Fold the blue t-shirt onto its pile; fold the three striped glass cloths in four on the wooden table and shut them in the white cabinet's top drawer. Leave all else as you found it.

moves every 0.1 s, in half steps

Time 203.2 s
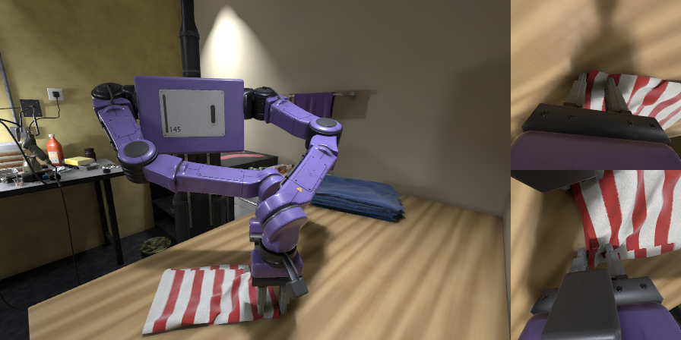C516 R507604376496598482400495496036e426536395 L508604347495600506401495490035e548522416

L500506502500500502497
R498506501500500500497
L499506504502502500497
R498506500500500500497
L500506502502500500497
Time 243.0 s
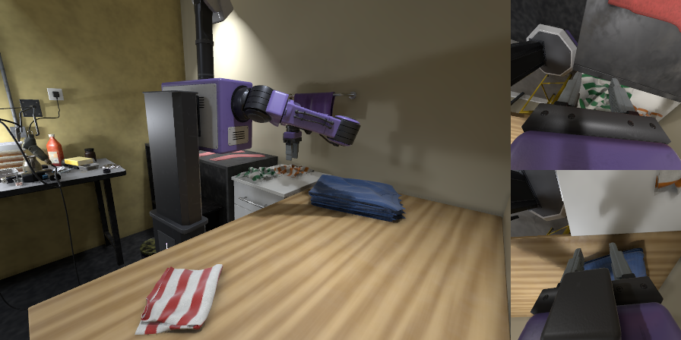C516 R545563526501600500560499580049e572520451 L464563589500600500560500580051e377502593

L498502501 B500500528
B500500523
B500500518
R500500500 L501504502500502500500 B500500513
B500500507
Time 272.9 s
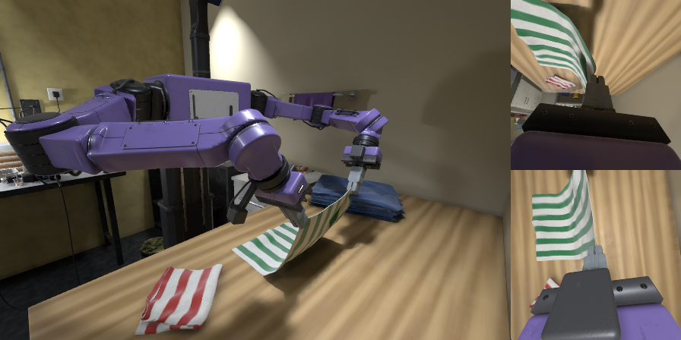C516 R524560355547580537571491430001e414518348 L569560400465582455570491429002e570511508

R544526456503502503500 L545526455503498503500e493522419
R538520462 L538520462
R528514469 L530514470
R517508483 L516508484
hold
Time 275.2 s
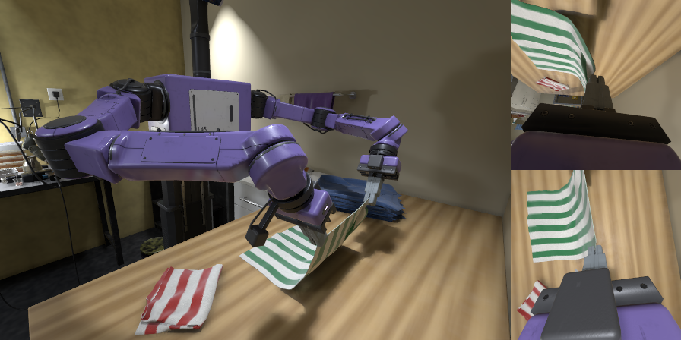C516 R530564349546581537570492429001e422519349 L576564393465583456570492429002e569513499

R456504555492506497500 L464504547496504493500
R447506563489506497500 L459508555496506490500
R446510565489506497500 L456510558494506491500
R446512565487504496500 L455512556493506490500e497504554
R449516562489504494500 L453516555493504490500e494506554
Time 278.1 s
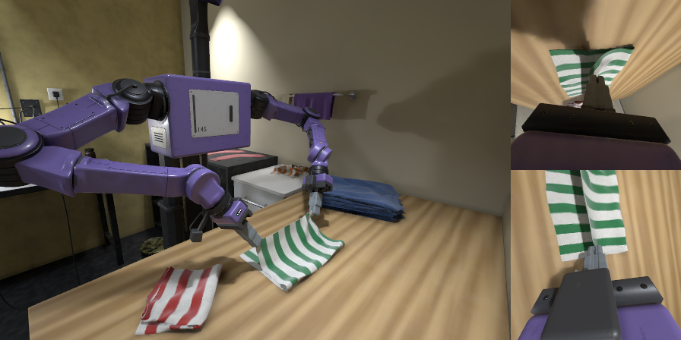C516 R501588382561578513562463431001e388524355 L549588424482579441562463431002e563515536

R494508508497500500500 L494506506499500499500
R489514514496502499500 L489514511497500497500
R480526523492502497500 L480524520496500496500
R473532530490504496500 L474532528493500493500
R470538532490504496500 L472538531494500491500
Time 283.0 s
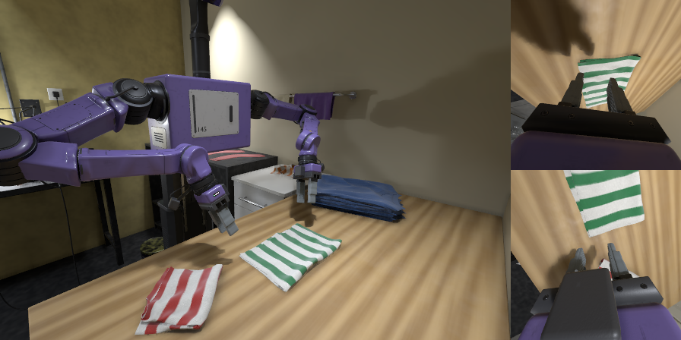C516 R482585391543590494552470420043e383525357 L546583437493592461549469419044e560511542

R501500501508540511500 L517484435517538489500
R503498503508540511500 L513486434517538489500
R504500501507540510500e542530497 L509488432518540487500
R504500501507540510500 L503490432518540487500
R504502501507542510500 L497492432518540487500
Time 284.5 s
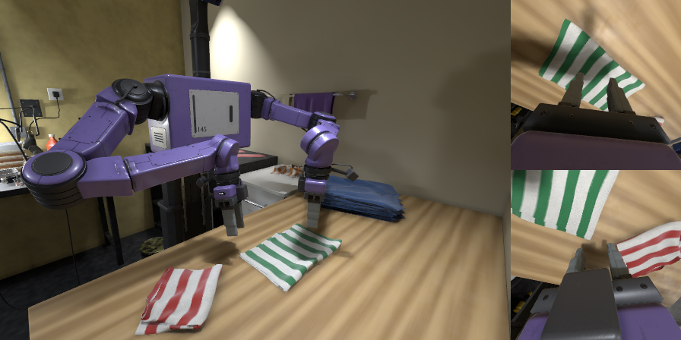C516 R487584391515598486473490404043e406536356 L541579395500600501467501406044e562518477

R514512500510542493500e506514509 L451520428503538497500e445518414
R516516501510542490500e507516510 L445524425503538497500e435518412
R518518501509542492500e508518511 L439530422503538497500e425520411
R520522500510542490500e510516510 L435534421503538497500e414520411
R520524500509542492500e510516510 L430538418501538499500e401518412
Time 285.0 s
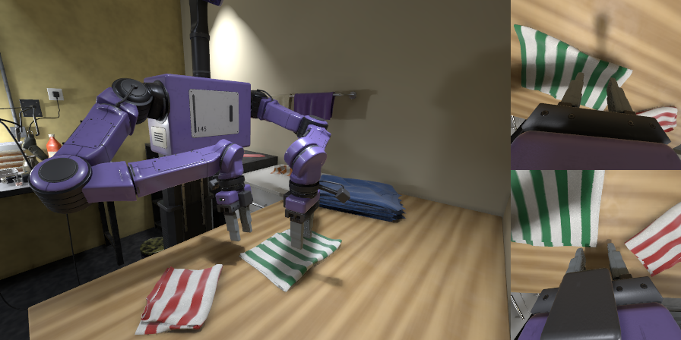C516 R491588390517598488442500419043e407539358 L528585377503600505440506420044e549521459

R520524500509542492500e510516510 L427540421501536499500e390514415
R516520501507536493500e510514510 L434536433500532497500e396510429
R513516501507528493500e507512507 L446528449500524497500e408506445
R507510501504516496500 L466518472499514499500
hold
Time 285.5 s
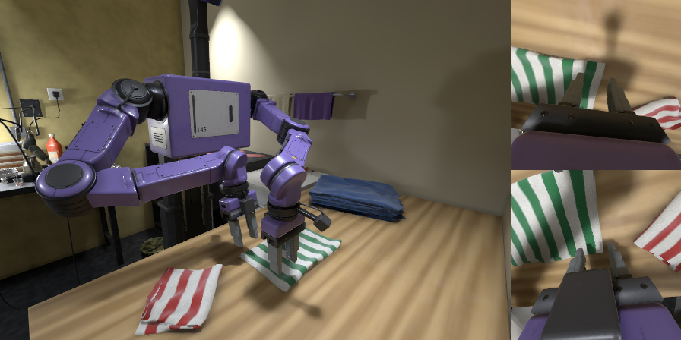C516 R494592390519598489426507433043e408541359 L517591365505600506426508433044e530523445

L497502500497502500500
hold
hold
hold
hold
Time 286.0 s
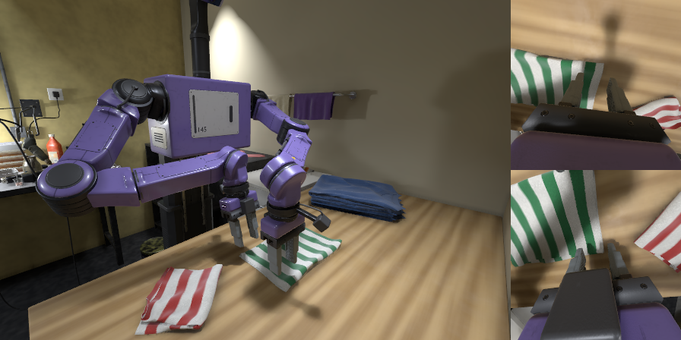C516 R494592390519598489426507433043e408542359 L517591365505600505425507434044e530523445

hold
L500500506
hold
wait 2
R499508501 L499506504
R499516501 L496512504
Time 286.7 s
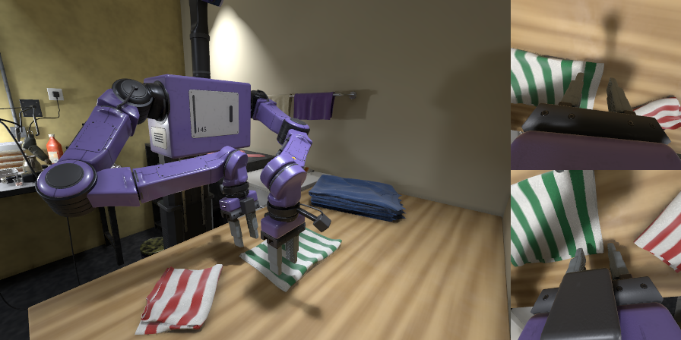C516 R494592390519598489426507433043e408542359 L517591365505600505426507434044e530523445

R500528503499502501500 L496524504
R500534503 L496532504499502501500
R499540504499502501500 L496540504
R499542501499502501500e501516513 L496542504499504501500
R497542503 L496542504
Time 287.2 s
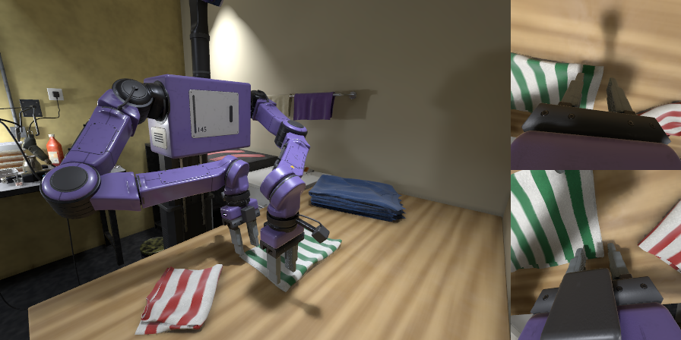C516 R495599390518598489425506434043e408543361 L516598365504600504425506434044e527525445

R497538500 L496538504497502500500
R497532503 L497534506
R499524501 L497526506
hold
R499506501 L500506506
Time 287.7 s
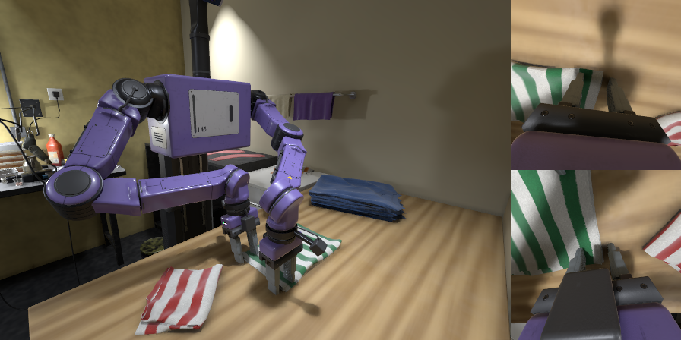C516 R494604390517598488425505435043e408545362 L516605365504600503424505435044e525527444

hold
hold
R499506501500502500497 L499504504500500500497
hold
R500506503500500500497
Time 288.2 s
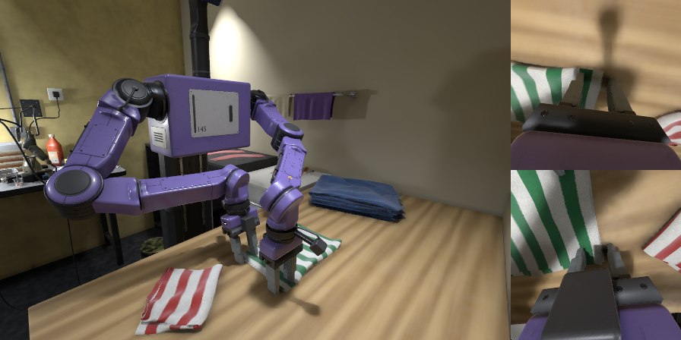C516 R494604390517598487424505435041e408545362 L516605365504600503424505435043e525527444

R500506503501500499497 L500504506501500499497
L500504506501500499497
R499506501500500500497 L500502506501500499497
R500506503500500500500 L501504507501500499497
R500506503500500500497 L501504507500500500497
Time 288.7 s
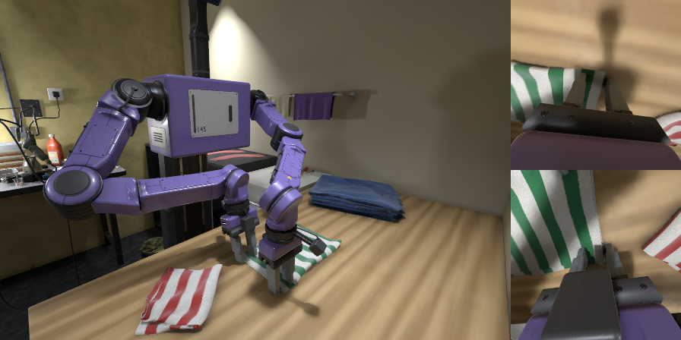C516 R494604390517598487424505435036e408545362 L516605364504600503424505435037e525527444

hold
R500506500500500500497 L503502506501500499497
hold
R500506500500500500497 L503502506501500499497
hold
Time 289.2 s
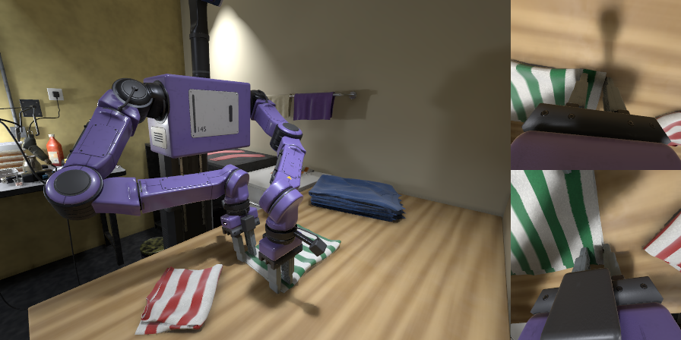C516 R494604390518598488424506435028e408545362 L516605365504600503424505435031e524527444

R500506500499500501497 L501502507500500500497
hold
R497506500499500501497 L500502506500500500497
hold
R496506499500500500497 L499502504500500500497
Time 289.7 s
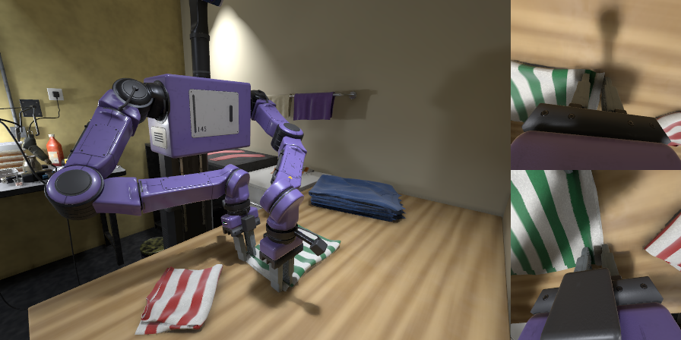C516 R495604391518598488424506435023e408545362 L516605365504600503424505435025e525527444

hold
R499506499499500501497 L497502503500500500497
hold
R499506499499500501497 L497502503500500500497
hold
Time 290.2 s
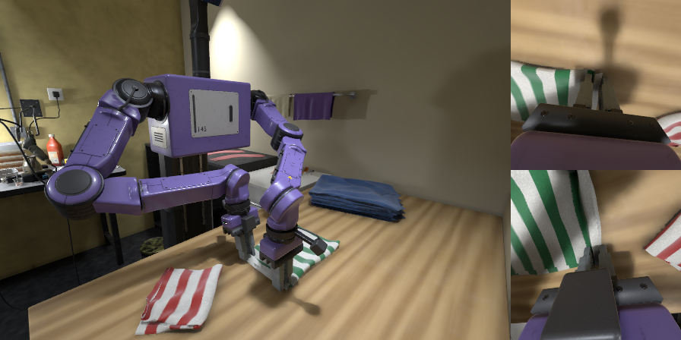C516 R495604391518598488424505435015e408545362 L516605365504600504424506435017e525527444

R496506499500500500497 L497502503500500500497
hold
R496506499500500500497 L497504503500500500497
hold
R499508499499500501497 L499504504499500501497
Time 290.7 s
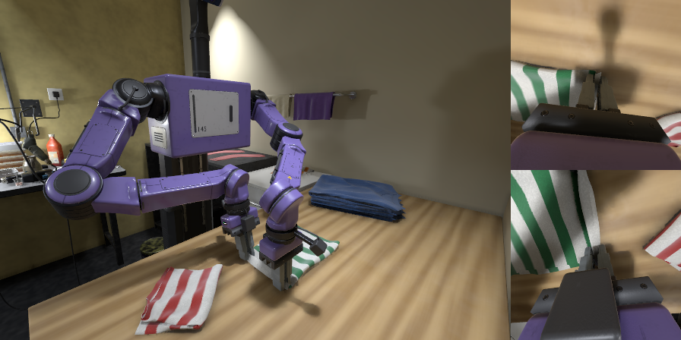C516 R495604391518598488424506435012e408545362 L516605365504600504424506435012e524527444

hold
L499504504499500501497
hold
L497504503500500500500
hold
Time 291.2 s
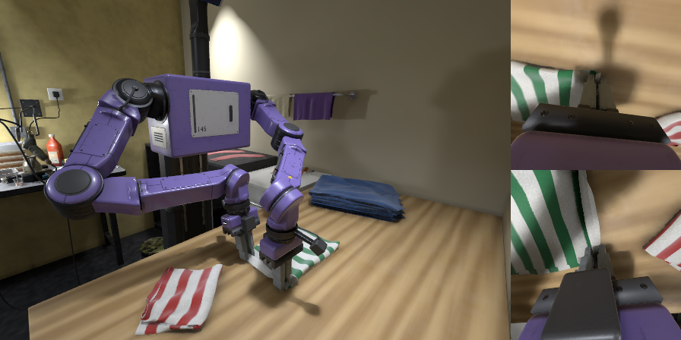C516 R495604391518598488425506435012e408545362 L516605365504600503424505435008e525527444

hold
hold
R499506499500500500496 L499502504500500500497
R499504499
L500500503
hold
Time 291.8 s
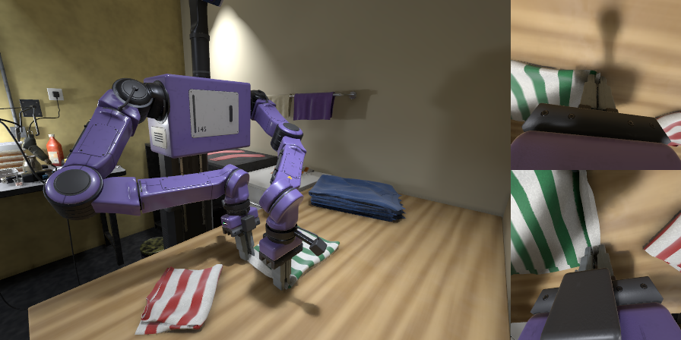C516 R495604390518598488425506435011e408545362 L516605365504600504424506435007e525527444

R497504500
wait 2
R500492503499500501500e511506503 L501488507499500501500e503504503
R504476507497500503500e520504503 L506472509497500503500
R511454514496500504500e537502500 L513450516496500504500
R518438521494500506500e554496497 L521436521494500506497
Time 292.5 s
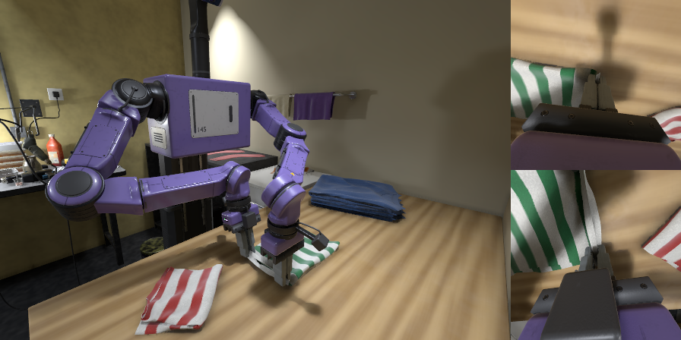C516 R495602391517598487425505435011e410545362 L516602365503600503424504435006e529527446

R525432528493500507500e568494497 L530428530494500506504
R531432534494500508500e578492502 L534430534496500507500
R538438538494500508500e588490506 L541434538496498507500
R542444543494500508500e595486510 L544442544496498507500
R548452548493500507500e598486516 L551450548494498506500
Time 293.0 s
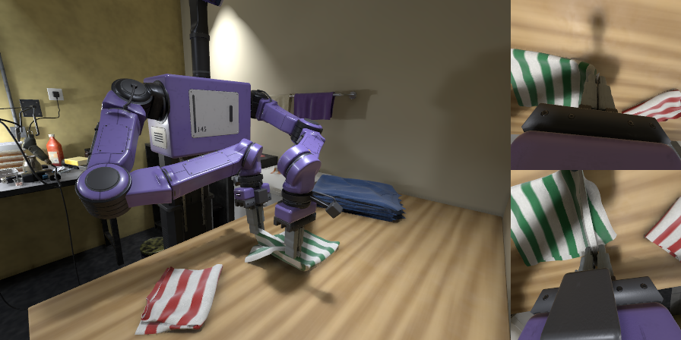C516 R502587397512598483424498435011e425544363 L524587372498600498425498434006e545523455

R552460553494500506500e600482522 L555458553494500506500
R555468555494500506500e597480527 L558466555494500508500
R556476557496500507500e596478534 L559474557494500508500
R556486557496500507500e590482543 L561486558494500508500
R558498558496500507500e585488551 L561498558496500507500
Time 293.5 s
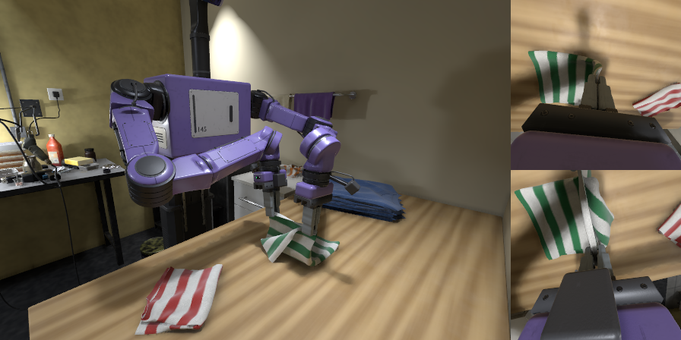C516 R514580408507597478425491435011e446539368 L536580383493600494425491435006e557522470

R556508560494498506500e576494560 L561510558496500507500
R556516560494498506500e569500567 L561518558494500506500
R554526557494500506500e559506571 L559528554493500507500
R549536553494500506500e551510571 L554536551493500507500
R539538543496500504500e537512562 L545536543
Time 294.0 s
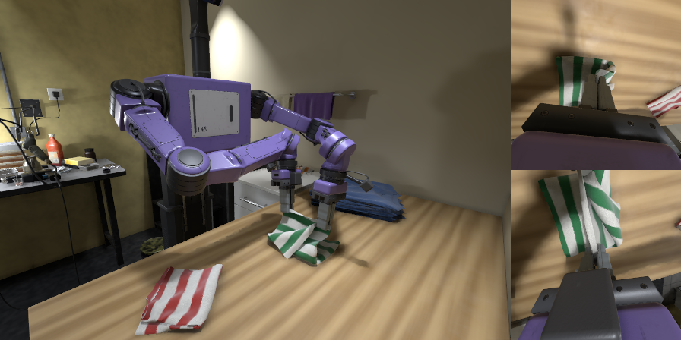C516 R527584420501596474426483435011e461538382 L549583394488599490425484435006e563525485

R530534533 L534532531496498504500
R515522518499500501500 L518522518
hold
R497504503
hold
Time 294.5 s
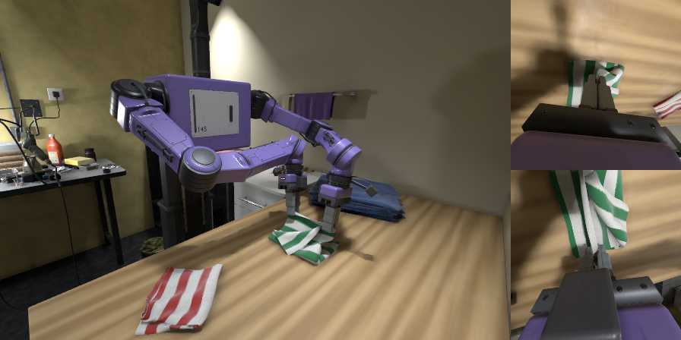C516 R531588424500596472426481435011e464539388 L553588398486598488426481435006e564526490

hold
hold
R500508506 L503506506
R504514510500500503500 L506510509499502501500
R508522517499500504500 L511520514496502504500
R513528521497502506500 L515526516494502506500
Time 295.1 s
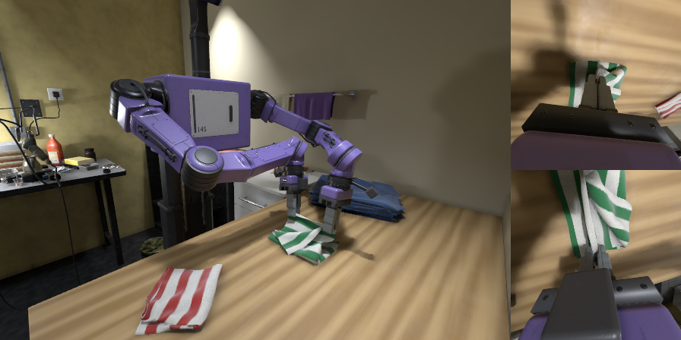C516 R532590425499596471426479436011e465539390 L554590400485598487426480436006e564527491

R514536523494502506500 L518534518493500507500
R514540520494502506500e517506548 L517538517493500507500
R511542517496500504500e513508547 L514542514494500506500e491526508
R508542514497500506500 L511542511494500506500e489526503
R503538511 L507538507e489524497
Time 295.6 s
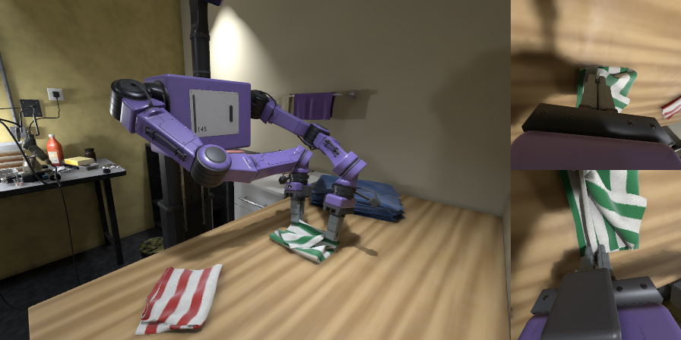C516 R536597428494594467427474437011e469540399 L557597402480597484427474437006e563531496

R501530507e511494517 L506530506
R499520504499500501500 L503516503497500500500
hold
L499502501
hold
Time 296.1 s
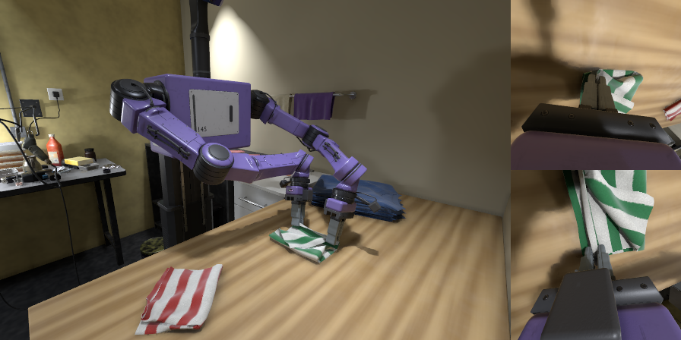C516 R536601429493594466427472438011e470539402 L558601403479596482427473437006e562532497

hold
R496502501503500500515
hold
hold
hold
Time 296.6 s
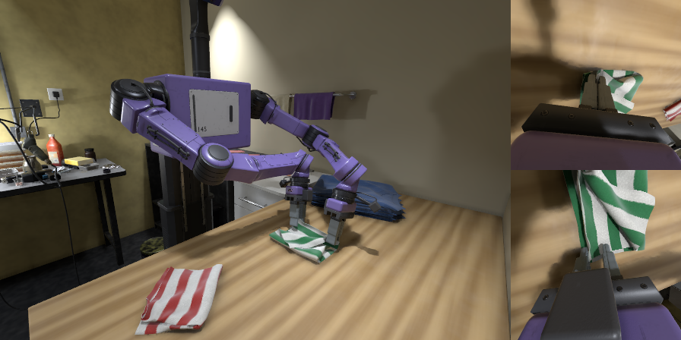C516 R536601429493594467427473437026e470539401 L558601403479596482427473437006e562532497

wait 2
R500496503
R503488506500500497500
R507476510503500494500
R507462510506500492500
R503454508511500489500
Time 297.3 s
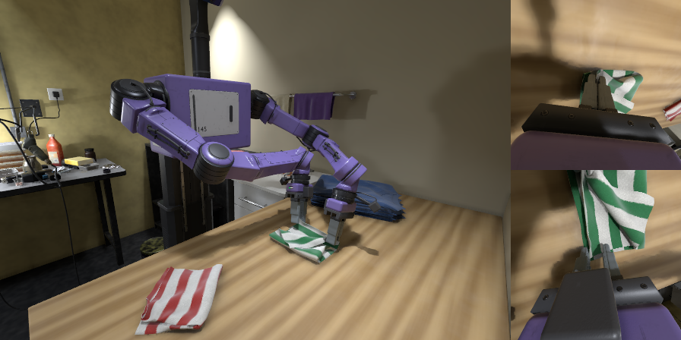C516 R538597430495595468426475437026e470538400 L558601403479596482427473437006e562532497

R496448504513500484500e486500458
R490448499516500482500e476506448
R482450496516500482500e469508443
R479458493514500483500e469506446
R479468493513500487500
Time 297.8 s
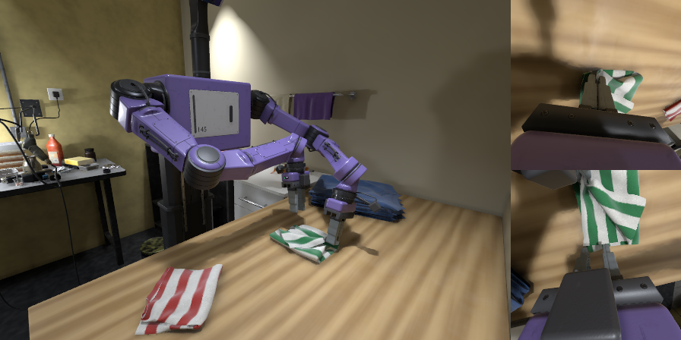C516 R536588430506597478425490435026e466538390 L558601403479596482427473437006e562532497

R483480494
R489490497504500496500
hold
hold
hold
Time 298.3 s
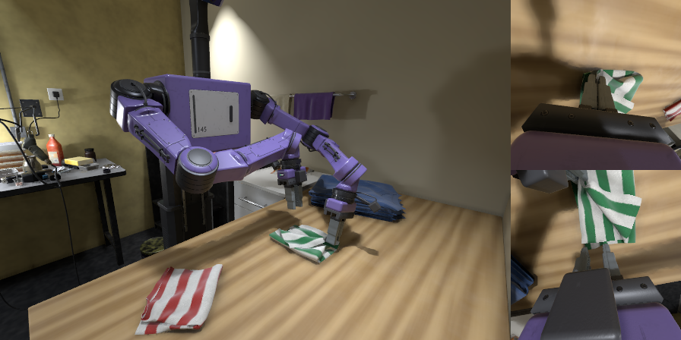C516 R534584429512598482424497435026e463539385 L558601403479596482427473437006e562532497

R493502490504498499504
R487502476511494494500
R478504455518490490500e437524447
R471504442526486486500e415530437 L497500500
R468506436530486485500e401532437
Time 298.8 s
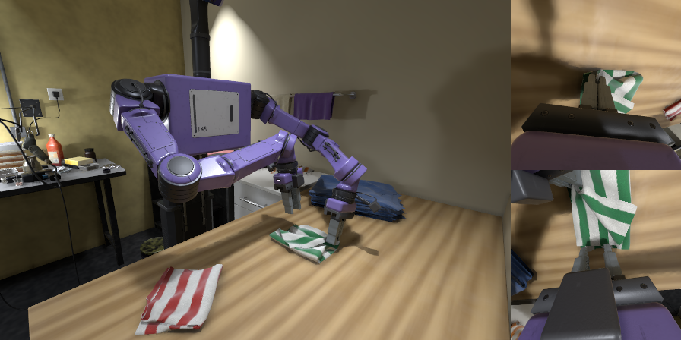C516 R531584422518598494429509430030e455542378 L558601403479596482427473437006e562532497

R469508435531484483500e397528442
R472510438531484483500e398524452
R476512439530484482500e403520461
R479514445531484483500e412516471
R482516448531482483500e421514480
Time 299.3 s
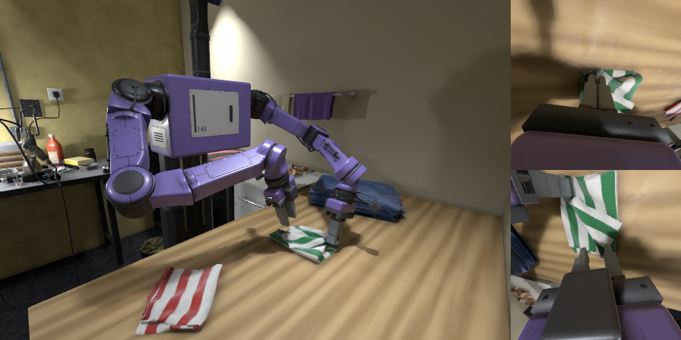C516 R525586409529594520440534428030e433547368 L558601403479596482427473437006e562532497

R483520449533482485500e432512488
R487524450533482485500
R489530452533482485500
R492536455533482485500
R493542456533482485500
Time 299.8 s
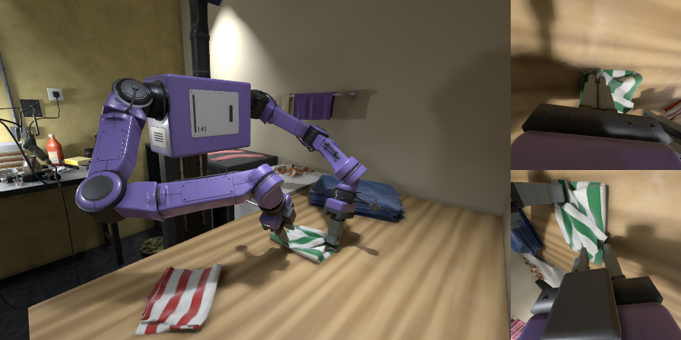C516 R523592398534582545454557432030e420549366 L558601403479596482427473437006e562532497

R496544459531484486500e499504501
R497540466527486487500
R497532475521490490500
R497520486
R499510496506496497500
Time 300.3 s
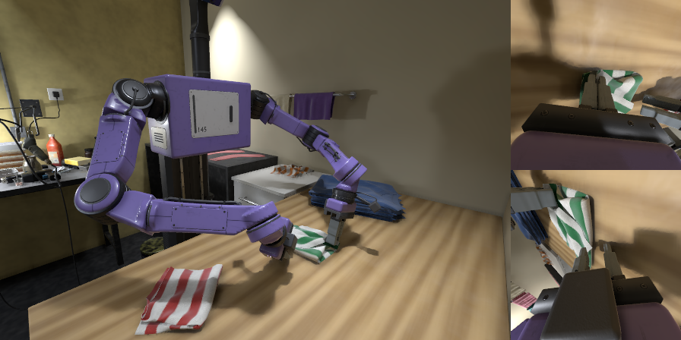C516 R523599392536571561464571439030e419550367 L558601403479596482427473437006e562532497

hold
hold
hold
R501504507
R507508516
R514508528
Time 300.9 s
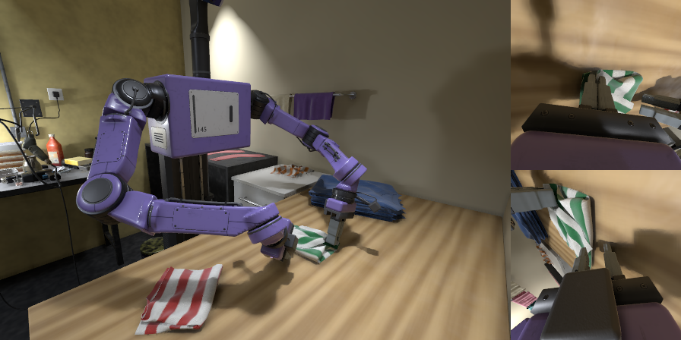C516 R524599393535570562465571439030e420551368 L558601403479596482427473437006e562532497

R518506535
R518502535
R514502531
Re520506511
R501500510
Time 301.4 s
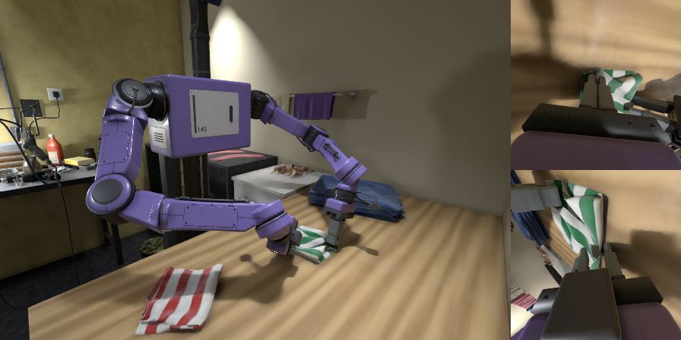C516 R527600399535571562465571439030e423551369 L558601403479596482427473437006e562532497

hold
hold
hold
hold
R499500504500500500493
R499498504
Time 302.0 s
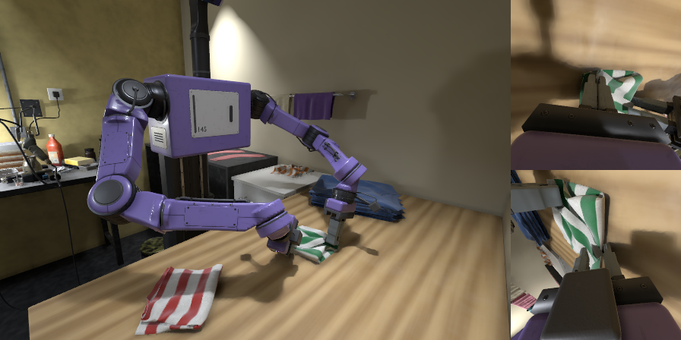C516 R527600399535570562465571439023e423552370 L558601403479596482427473437006e562532497

R500496506
R500494506500500500493
hold
R499498504500500500493
hold
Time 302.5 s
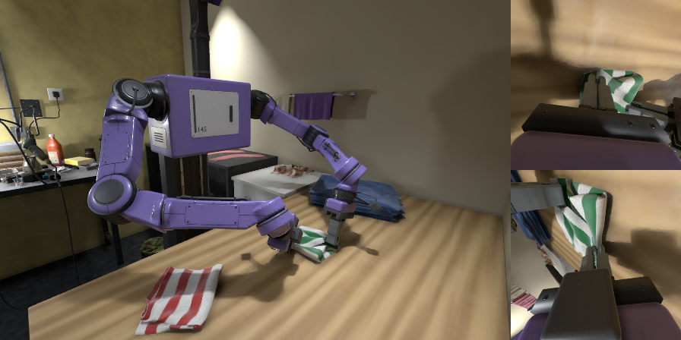C516 R528599400535570562465571439009e423552369 L558601403479596482427473437006e562532497

R499502501500500500497
hold
R499502501500500500497
hold
hold
R499492507493500501504
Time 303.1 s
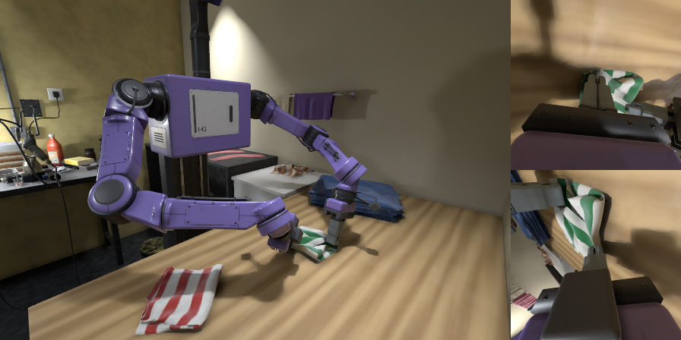C516 R528599400535570562465571439002e423552369 L558601403479596482427473437006e562532497

R500482514484500504500
R501468524475502508500
R504462533467502510500e533478487
R506464540463500511500
R508470542462498510500
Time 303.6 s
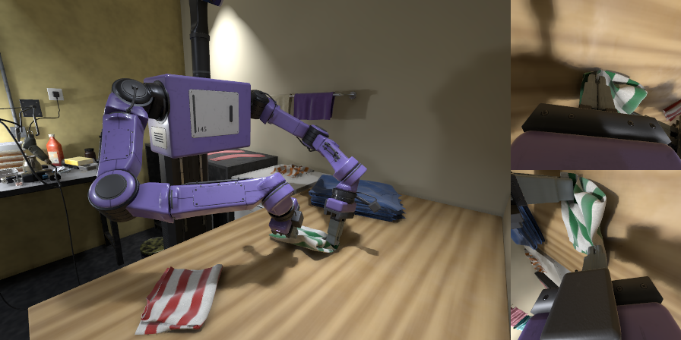C516 R528593404532582548461558428002e427548367 L558601403479596482427473437006e562532497

R508478542460498511500
R510482544462496510500
R510486547462496510500e572478516
R511488548462494510500e576480523
R511494551460494511500e579480531
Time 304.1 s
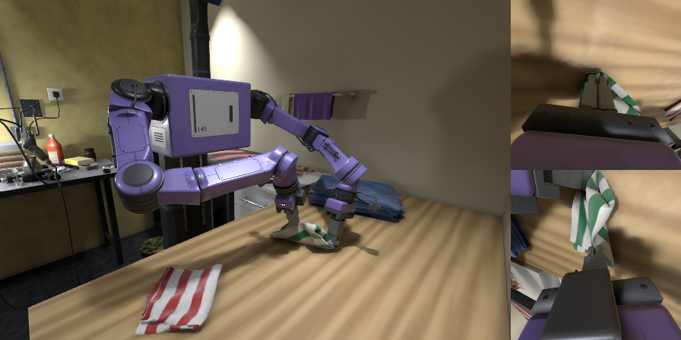C516 R531589414524594524460532414002e440543368 L558601403479596482427473437006e562532497

R511498551460492511500e582478537
R511506551462492513500e582478546
R511512551463492514500e580478553
R510518552465490515500e578480561
R511524551465490515500e575482570
